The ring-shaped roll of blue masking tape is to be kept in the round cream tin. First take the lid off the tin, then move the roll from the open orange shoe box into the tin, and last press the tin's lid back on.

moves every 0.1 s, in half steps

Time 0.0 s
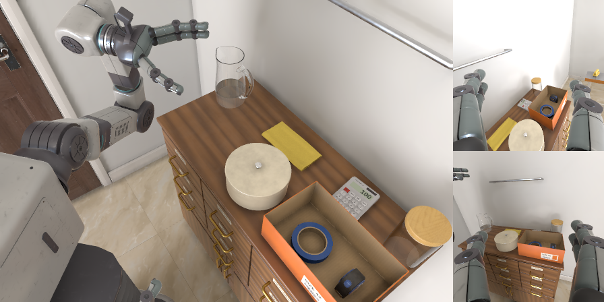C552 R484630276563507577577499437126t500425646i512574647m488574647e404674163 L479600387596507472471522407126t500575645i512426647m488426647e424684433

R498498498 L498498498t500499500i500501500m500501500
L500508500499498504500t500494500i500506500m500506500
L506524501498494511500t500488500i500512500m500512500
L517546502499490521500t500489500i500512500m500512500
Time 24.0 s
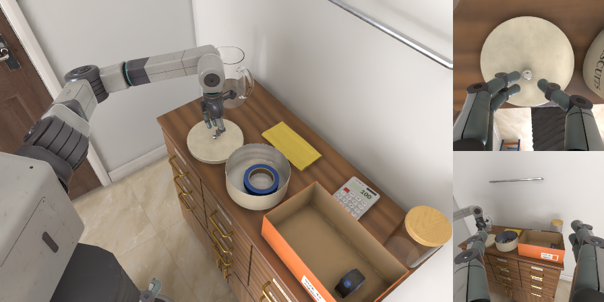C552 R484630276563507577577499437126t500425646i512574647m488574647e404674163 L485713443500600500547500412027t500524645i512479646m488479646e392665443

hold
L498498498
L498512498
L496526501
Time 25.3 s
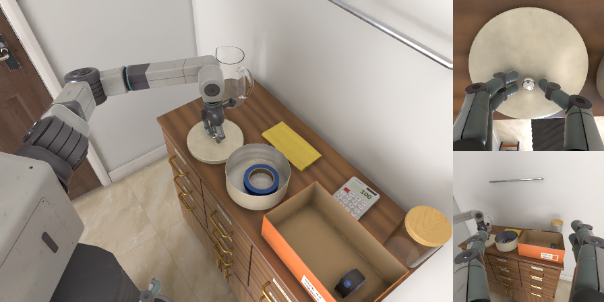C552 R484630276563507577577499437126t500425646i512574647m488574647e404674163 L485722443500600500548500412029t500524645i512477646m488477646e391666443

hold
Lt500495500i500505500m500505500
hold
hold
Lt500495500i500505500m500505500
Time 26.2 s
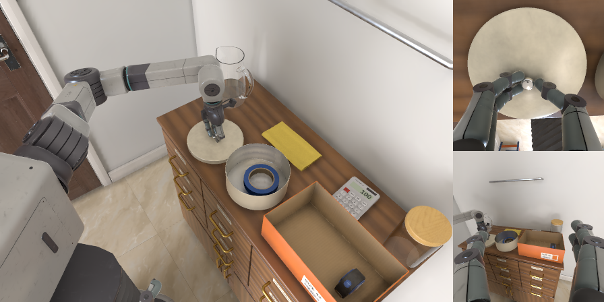C552 R484630276563507577577499437126t500425646i512574647m488574647e404674163 L485722443500600499548499412014t500518646i512486647m488485647e391667443

Li500505500m500499500
Lt500494497i500504498m500505498
Lt500483492i500512494m500514495
Lt500473486i500520490m500521491
Lt500472484i500521489m500522490
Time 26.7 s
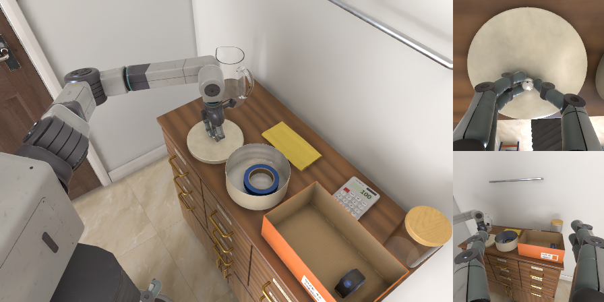C552 R484630276563507577577499437126t500425646i512574647m488574647e404674163 L485722443500600500548500412010t500515645i512488646m488487646e391667443

Lt500473485i500520490
Li500520490
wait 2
L498480498
L498460498
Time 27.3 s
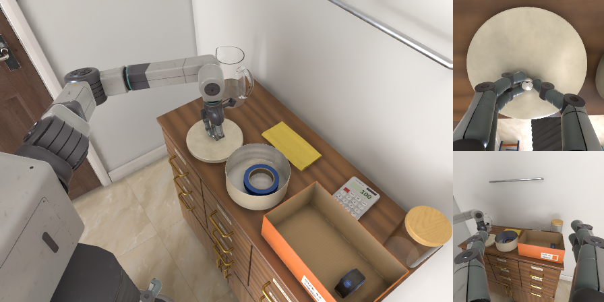C552 R484630276563507577577499437126t500425646i512574647m488574647e404674163 L484721443500600500548500412009t500514644i512489646m488487646e391666443

L500432498
L498414498
L500398498
L503394493
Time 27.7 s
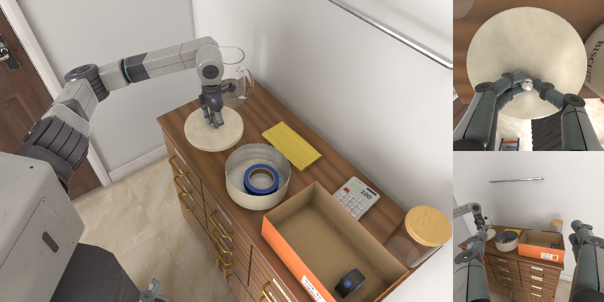C552 R484630276563507577577499437126t500425646i512574647m488574647e404674163 L485703443500600500548500412009t500514644i512489646m488487646e392665443

R498498498 L519406473500506500500
L534430449500510500500
L552460429502512500500
L559482417500514500500
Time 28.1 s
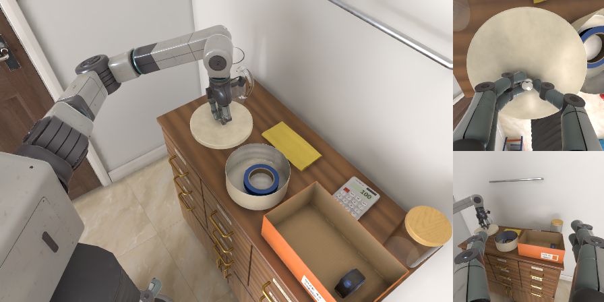C552 R484630276563507577577499437126t500425646i512574647m488574647e404674163 L493692432500600500542500409009t500514644i512489646m488487646e402659446

L561494415500516500500
L563496414500516500500
L563496414500516500500
L563496414500516498500
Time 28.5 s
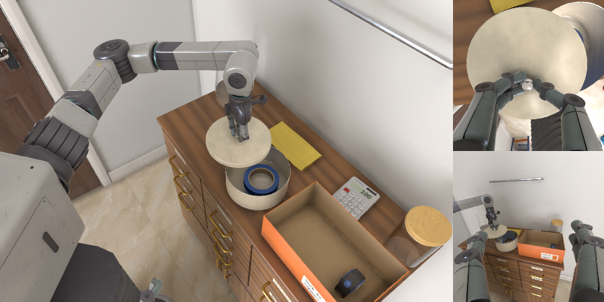C552 R484630276563507577577499437126t500425646i512574647m488574647e404674163 L506692415499600501531501405009t500514644i512489646m488487646e417647447

L559496417500516498500
L556500422498514498500
L547510436498512498500
L533520454500508498500
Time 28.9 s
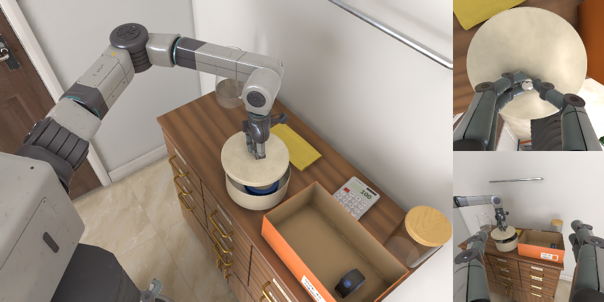C552 R484630276563507577577499437126t500425646i512574647m488574647e404674163 L517694400500600500522500402009t500514644i512489646m488487646e433634444

L517526474
L506526488
L500518498
hold
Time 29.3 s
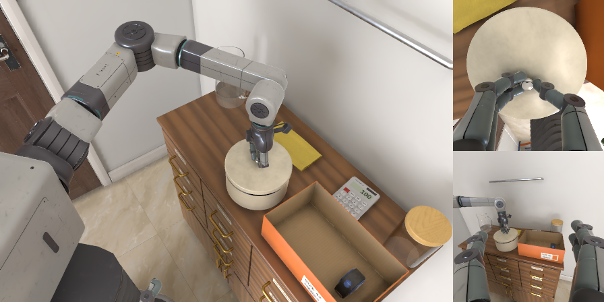C552 R484630276563507577577499437126t500425646i512574647m488574647e404674163 L519699398500600500521500402009t500514644i512489646m488487646e436632442

L498496498
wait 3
L498498498
L498502498500502500500
L498506498
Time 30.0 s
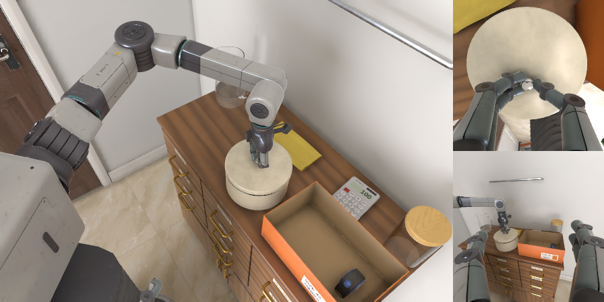C552 R484630276563507577577499437126t500425646i512574647m488574647e404674163 L519699398500600500521500402009t500514644i512489646m488487646e436632442

L498506498t500475486e504504501
L498506498e504504501
L496508499e504504499
L498506498
